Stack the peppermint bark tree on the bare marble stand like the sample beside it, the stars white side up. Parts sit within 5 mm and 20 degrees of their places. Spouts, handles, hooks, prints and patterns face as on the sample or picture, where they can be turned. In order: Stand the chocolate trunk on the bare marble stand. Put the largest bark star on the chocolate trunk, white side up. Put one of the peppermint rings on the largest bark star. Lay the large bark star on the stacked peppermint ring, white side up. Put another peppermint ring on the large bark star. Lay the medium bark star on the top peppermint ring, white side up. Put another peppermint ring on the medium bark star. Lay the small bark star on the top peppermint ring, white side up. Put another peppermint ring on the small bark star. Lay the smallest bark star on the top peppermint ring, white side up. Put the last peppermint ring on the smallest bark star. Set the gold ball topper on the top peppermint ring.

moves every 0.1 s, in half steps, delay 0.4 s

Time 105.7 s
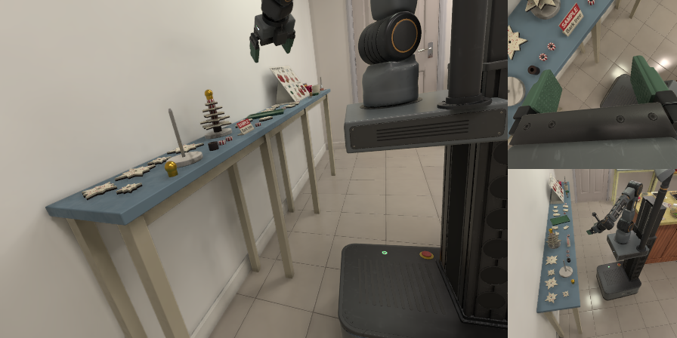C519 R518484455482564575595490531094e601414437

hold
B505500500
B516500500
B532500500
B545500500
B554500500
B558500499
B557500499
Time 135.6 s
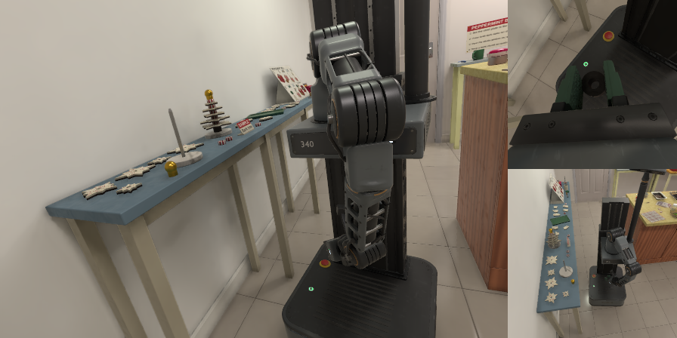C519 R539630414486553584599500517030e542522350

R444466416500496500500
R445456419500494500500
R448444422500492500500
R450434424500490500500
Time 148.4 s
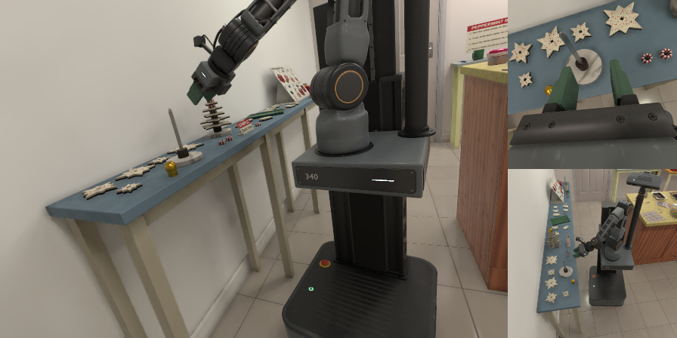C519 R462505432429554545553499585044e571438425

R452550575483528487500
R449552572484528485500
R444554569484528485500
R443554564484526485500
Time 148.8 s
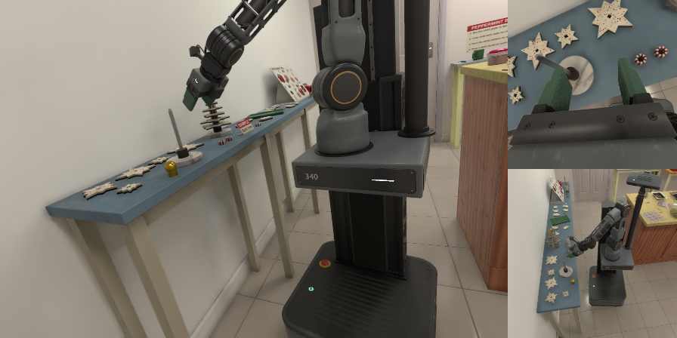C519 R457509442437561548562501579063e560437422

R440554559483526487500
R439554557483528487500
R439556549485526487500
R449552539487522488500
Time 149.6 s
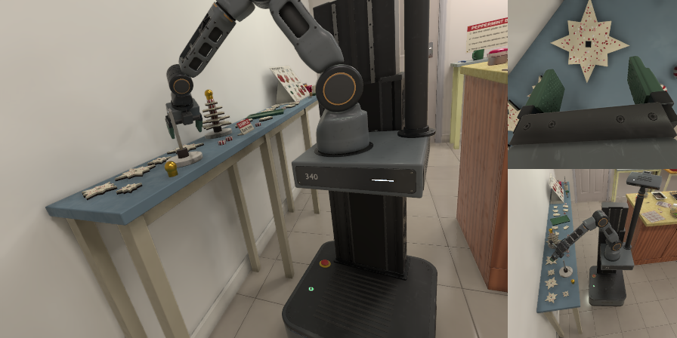C519 R435531470473583548588501547086e517447431

hold
hold
R500510500
R499522502
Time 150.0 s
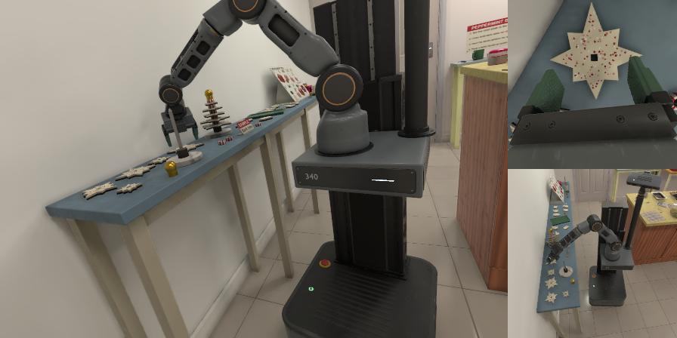C519 R429538475482587545592499539086e509452434

R499530502
R500530500
R500524500
R500516500
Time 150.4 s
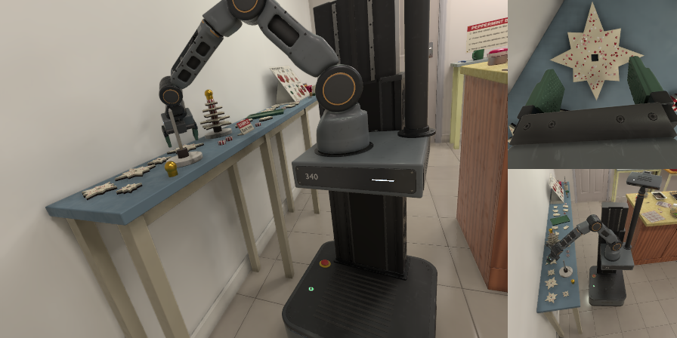C519 R428539475482587546592499539086e509453434

R502510501
hold
hold
hold
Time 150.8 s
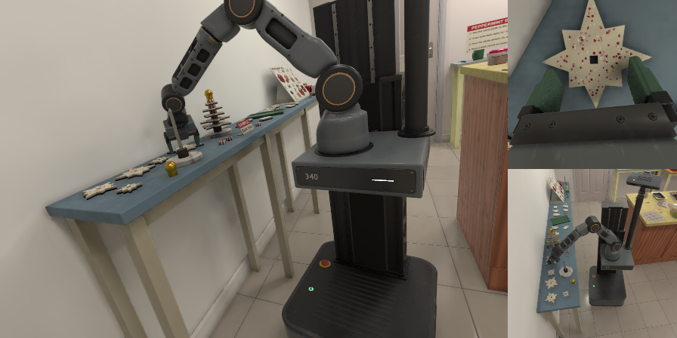C519 R428545475482587546592499539086e506455434

R500500500502500501484
hold
hold
hold
hold
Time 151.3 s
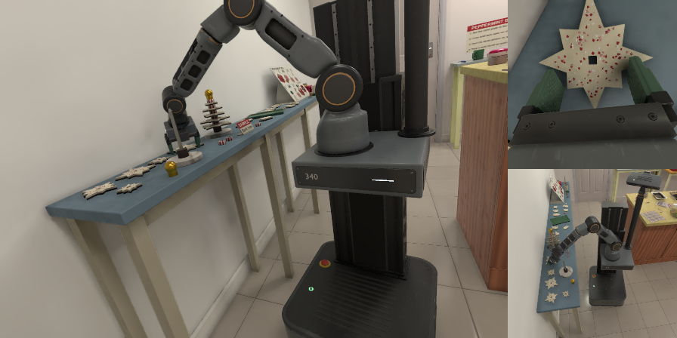C519 R429546475482587546592499539086e506455434

R500500500
hold
hold
R500492500
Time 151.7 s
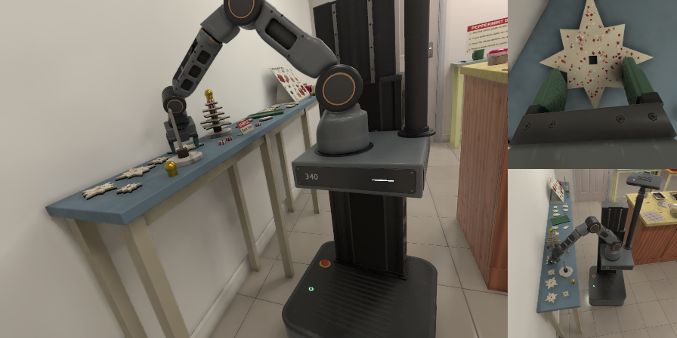C519 R429546475481587546592499539073e506455434

R504482501
R510456501
R518432497500502500500
R519408485500506500500
R519400472498508499500
R515400457500508500500
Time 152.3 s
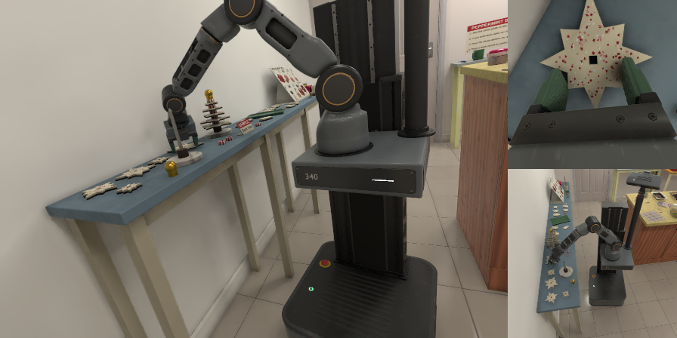C519 R429544475481587546592499539072e507454434

R513406443500506500500
R510414432500506500500
R510418426500506500500
R510424419500506500500
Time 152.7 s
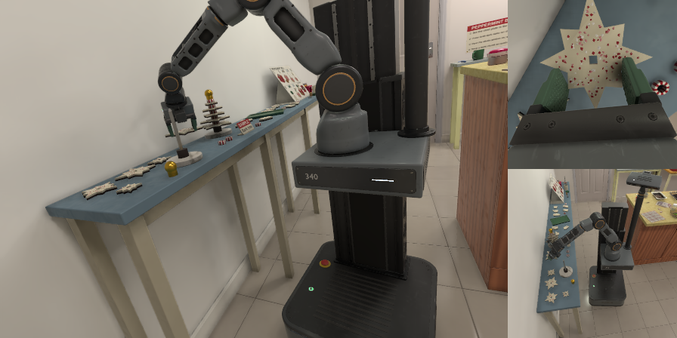C519 R432530473483587547593499537072e516448431

R510432413500506500500
R512446405500506500500
R515466402
R516496411501502498500
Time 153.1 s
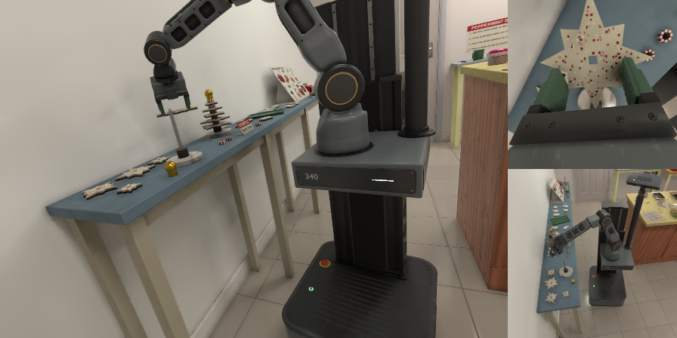C519 R435508459485587547595499532072e524443426

R516524426
R511536451498502499500
R506528475
R503514490
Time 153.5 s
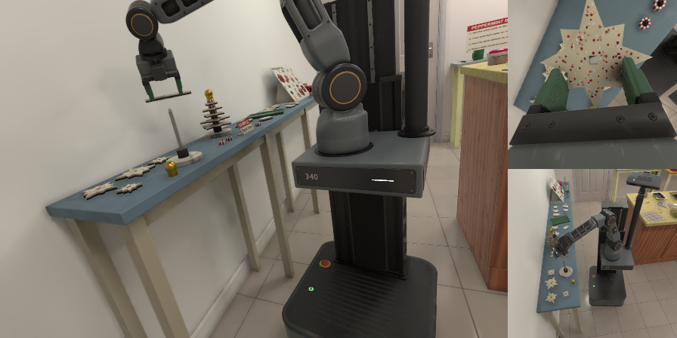C519 R437497440486587548596499528072e528441420

hold
hold
hold
R500500500
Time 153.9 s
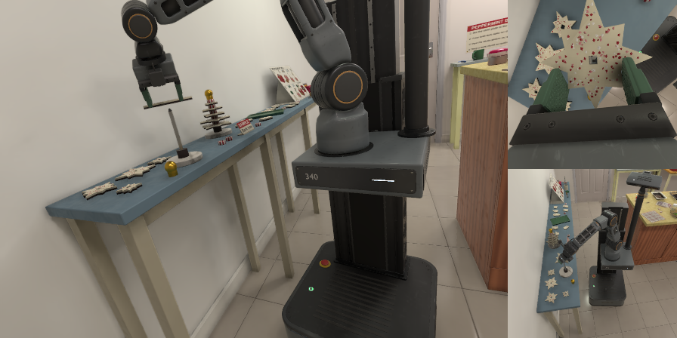C519 R440502429487587548596499527072e528441418

R500502500
R498506499
R498510499
R498514499
R500516500
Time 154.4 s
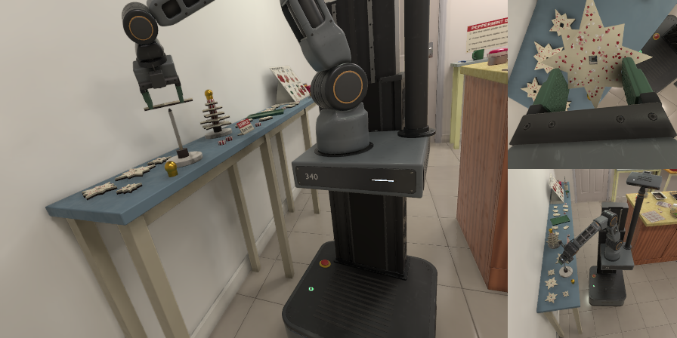C519 R440503429487587547596499527072e528441418

R500516500
R500524500
R500534500
R500550500
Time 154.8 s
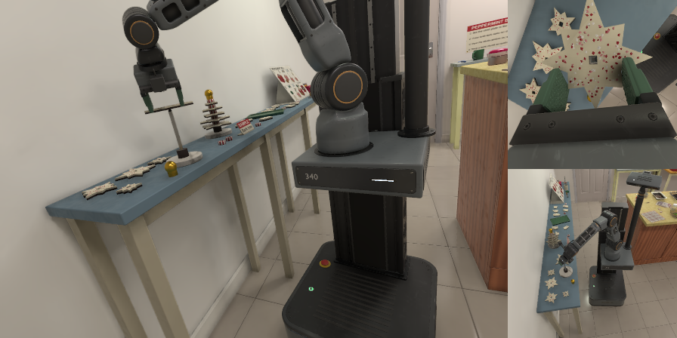C519 R439506429487587547596499527072e527442417

R500562500
R500568500500502500500
R502568501
R502560499
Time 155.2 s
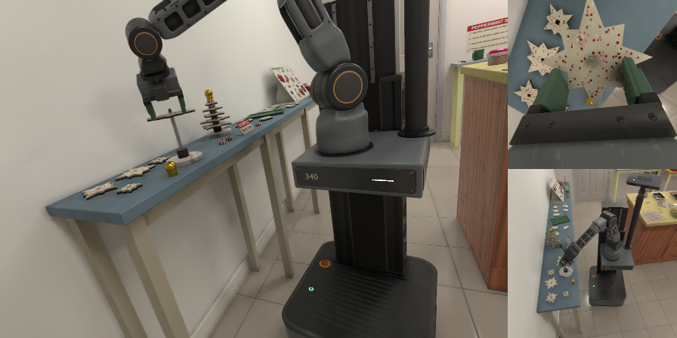C519 R439512429487587548596499527072e526442417

R501550498
R500540500
R500532500
R500520500
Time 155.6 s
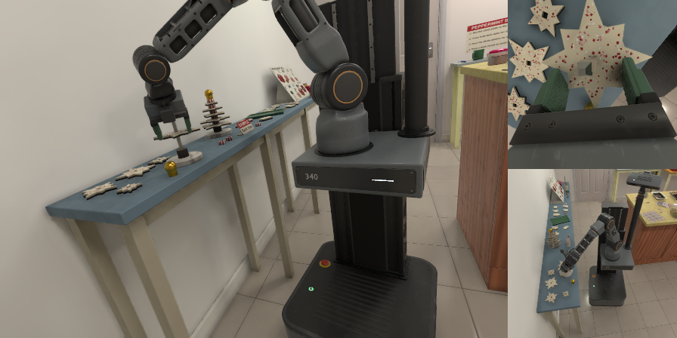C519 R440526429488587548596499527072e521444417

R500512500
R500506500
hold
hold
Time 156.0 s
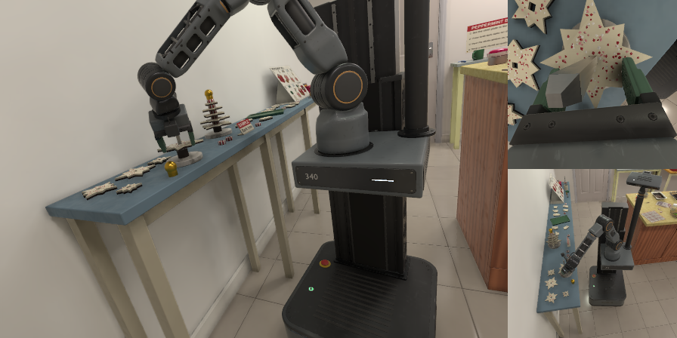C519 R440534429488587548596499527072e517446416

R500500500500500500513
hold
hold
hold
hold
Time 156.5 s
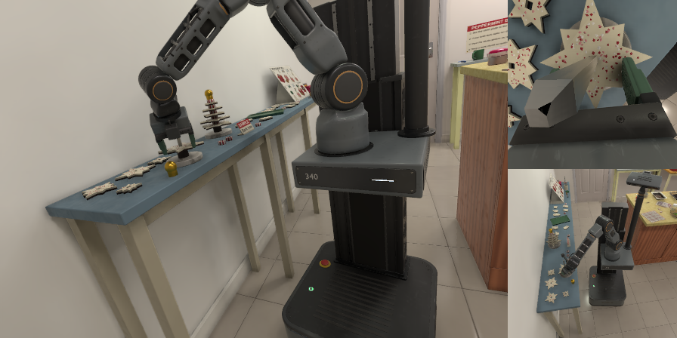C519 R440535429488587548596499527072e517447416

hold
R500494500
R500486500
R501464502
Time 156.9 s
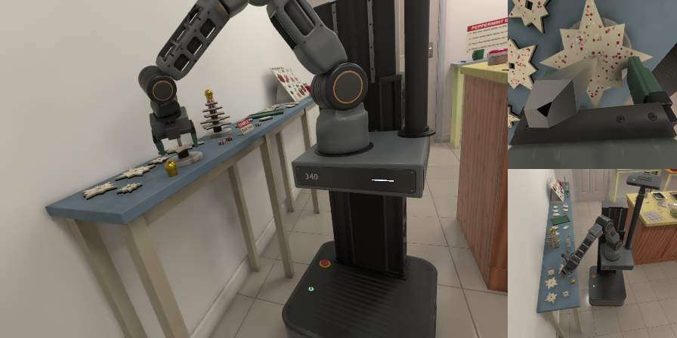C519 R440535429488587548596499526085e517447416

R500436506502500501500
R500414515502498501500
R500402527504498501500
R505408545506498502500
R510426564510496503500
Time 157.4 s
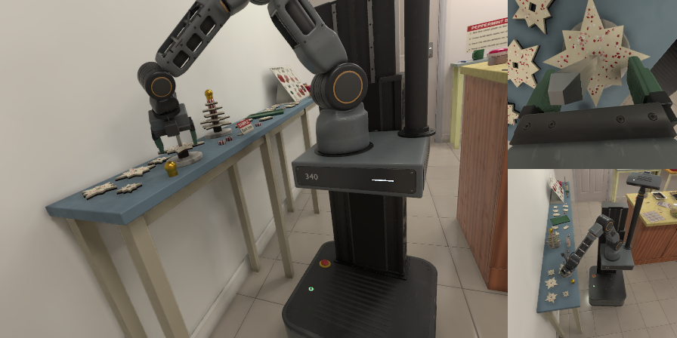C519 R440532429488587548596499527085e518446416

R517454580513494504500
R527484590515492505500
R539510593515492505500
R548528590515494505500
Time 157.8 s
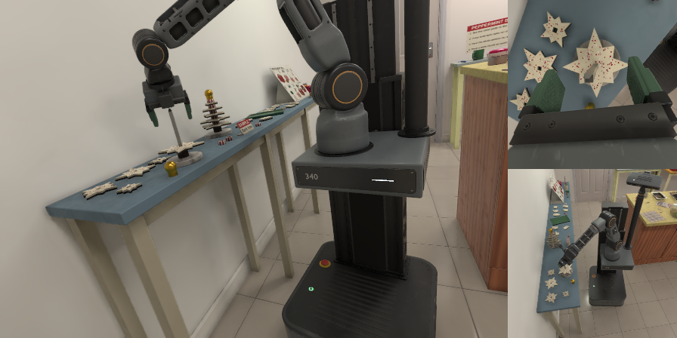C519 R440513434486586550596499528085e526442419

R554538585515494505500
R557542582513494504500
R555544579510496503500
R557546580508498502500
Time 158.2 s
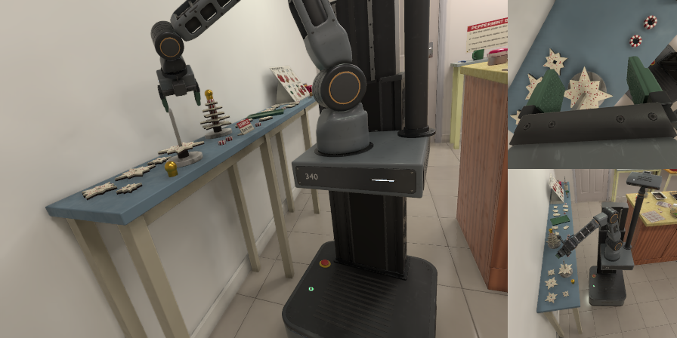C519 R446508452481580557594499533085e535439422

R553546574505498504500
R549550567504498501500
R537546551
R519534527502500501500
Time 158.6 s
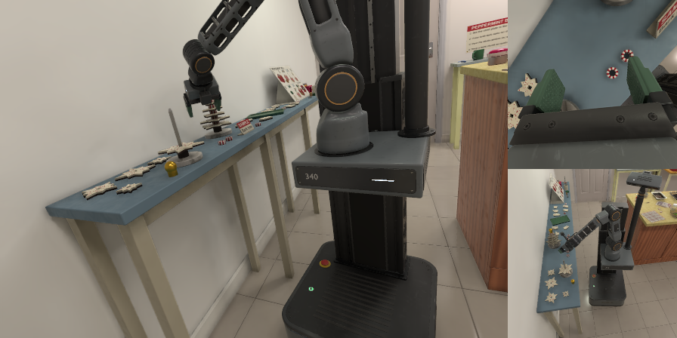C519 R457517470476574563593499537085e541438424

R506520508
hold
R500502500
hold
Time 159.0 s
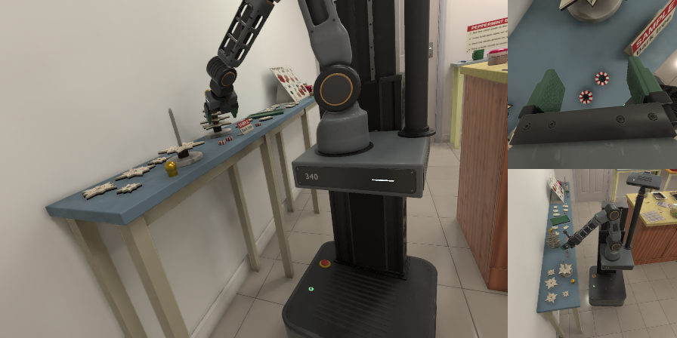C519 R468527484474572564592499538085e542438427

hold
R500512500500500500460
R500524500500500500460
R500534500500500500460
R500536500
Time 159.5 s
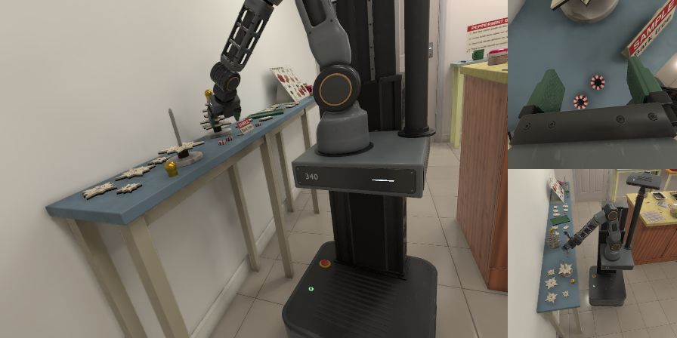C519 R468529485474572565593499538085e540438428

R500536500500500500464
R500536500
R500534500
R500530500
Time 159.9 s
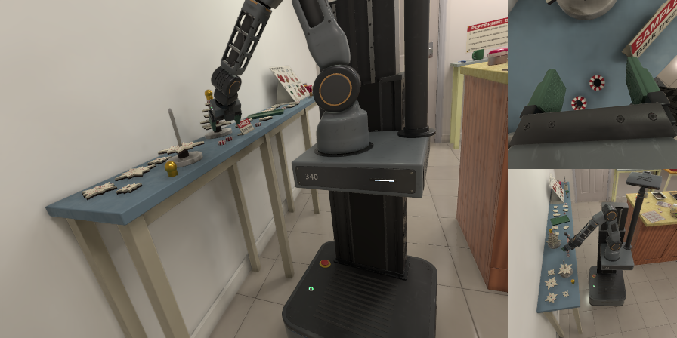C519 R468532485474572565593499538082e538439429

R500520500
R500514500
hold
hold
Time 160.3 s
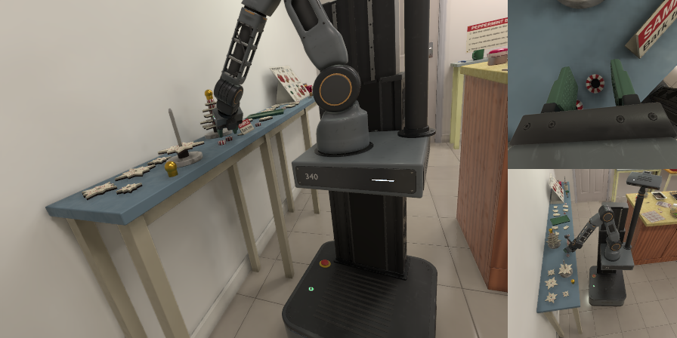C519 R468541485474572565593499538043e532441431

hold
R500500500500500500482
R500500500
hold
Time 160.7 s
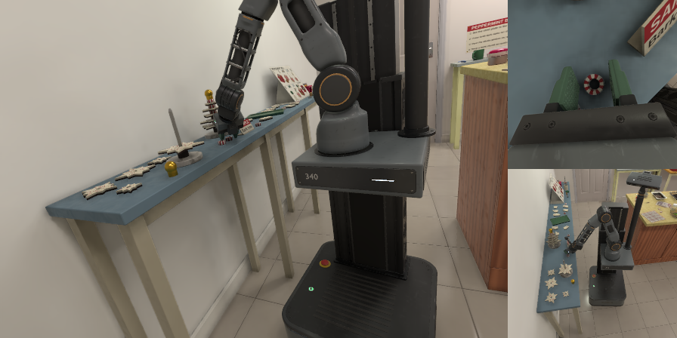C519 R468544485474572565593499538041e529442432

hold
hold
hold
hold
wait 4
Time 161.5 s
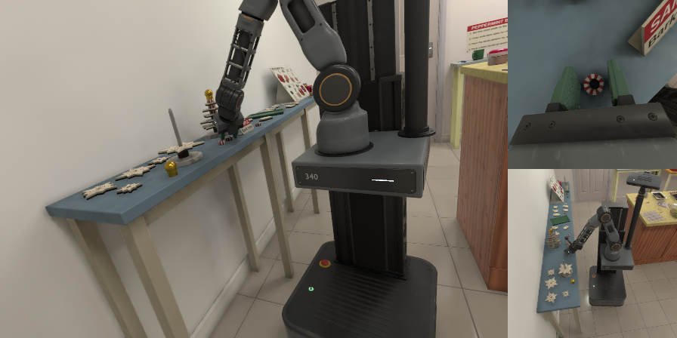C519 R468544485474572565593499538034e529442432

R500500500500500500496
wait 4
R501494498
R497484495
R491464483500496500500
R481446467500490500500
R470434447500486500500
R459430435500482500500
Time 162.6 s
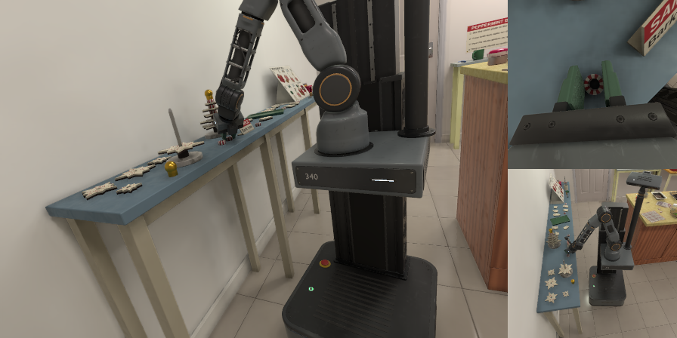C519 R468544485474572565593499538026e530441432

R454430432500480500500
R454428432500480500500
R454426432500480500500
R453426434500480500500
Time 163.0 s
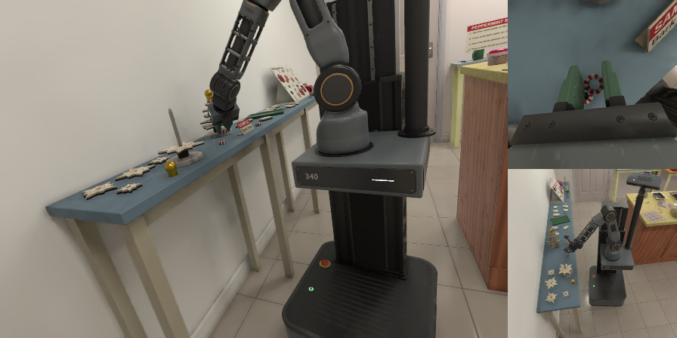C519 R465534479470571563590499543026e537439428

R453428436500478500500
R452428431500476500500
R453434427500476500500
R454444423500474500500
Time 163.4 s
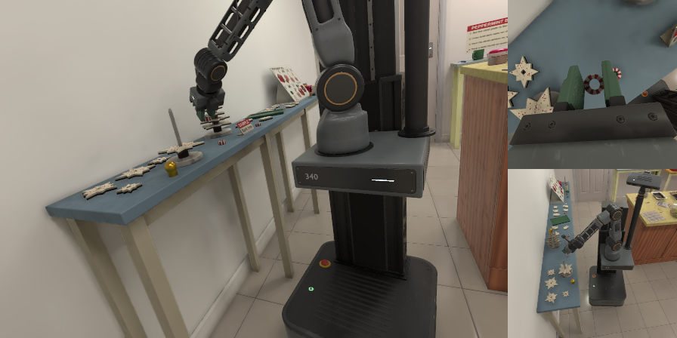C519 R455519464462571559583499556026e544437423

R457468427499476502500
R466492433499480502500
R478510456500486500500
R488516478
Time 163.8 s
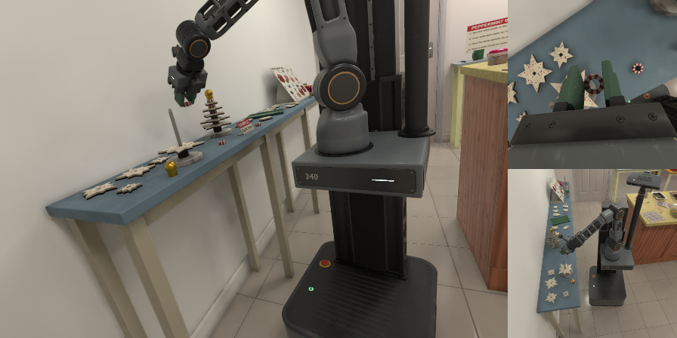C519 R445503449453571551573499569026e547437422

R496512493
hold
hold
hold
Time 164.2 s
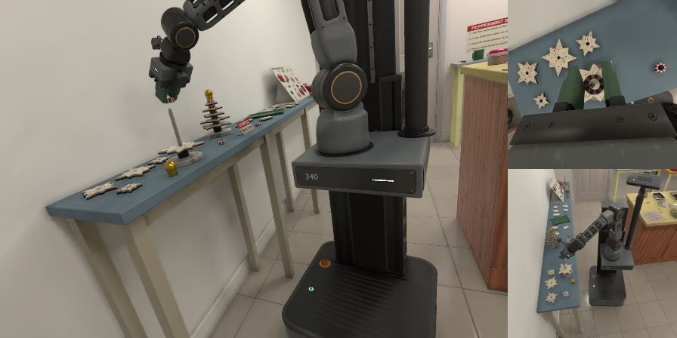C519 R438500437446571545563499578026e545437421

hold
R500502500
R500506500
R501510498498500499500
R500514500
R500514500500500500500
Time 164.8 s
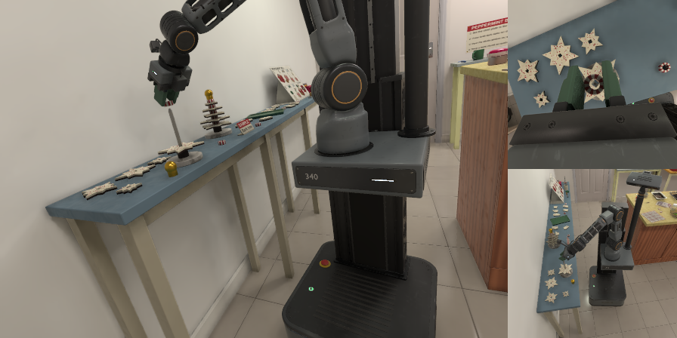C519 R437502435445571544561499579026e544437421

R500516500
R500524500
R500534500
R500546500
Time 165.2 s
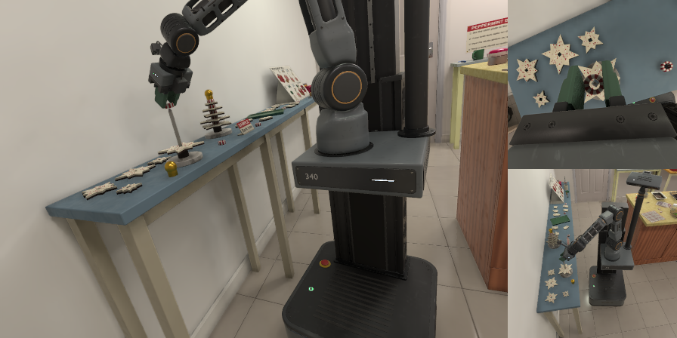C519 R437504435445572543561499579026e543437421

R500556500
R500564500
R500564500
R500558500
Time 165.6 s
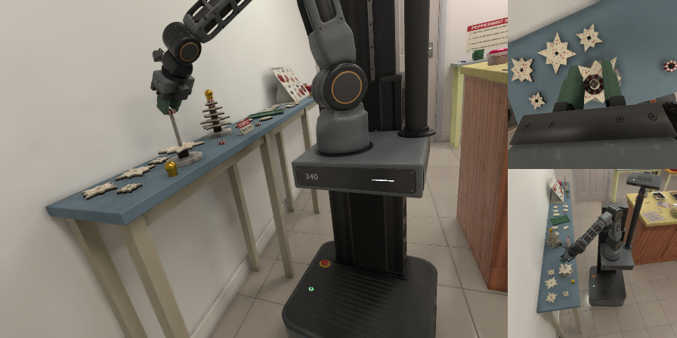C519 R437509435445572543561499579026e541438420

R500548500
R501538498
R501530498
R500520500
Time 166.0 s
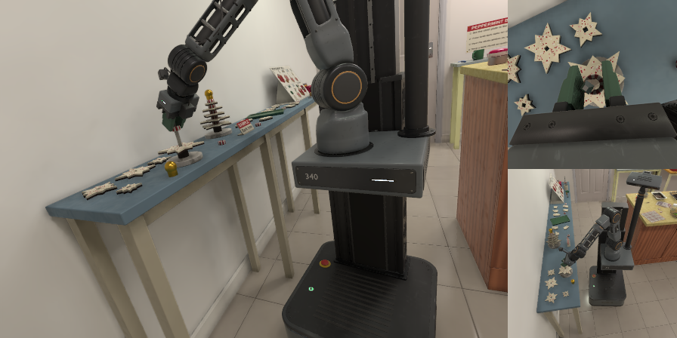C519 R437520435445572543561499579026e535439420

R500512500
R502506501
hold
hold
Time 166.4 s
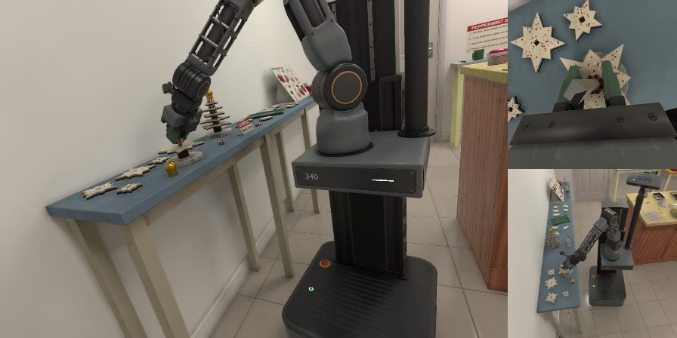C519 R437530435445572543561499579026e530441419

hold
R498498499500500500540
R498496499500500500540
R500496500500500500540
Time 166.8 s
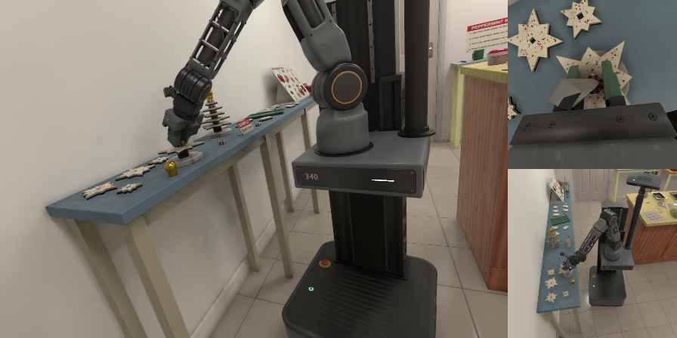C519 R437532435445572543561499579026e529441419

R502496501500500500540
R502490499500500500540
R503478497500500500540
R506450495
R504426495
